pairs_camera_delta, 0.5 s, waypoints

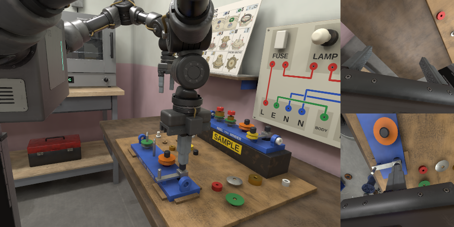R 31 109 503, -5 96 26, 89 -8 44, 0. L -17 -118 994, -5 97 25, -39 21 -89, 110. Camera 316, 5 -97 -26

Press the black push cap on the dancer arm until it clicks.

R: position x=-1 y=+10 z=+3 | L: position x=+0 y=+0 z=+0
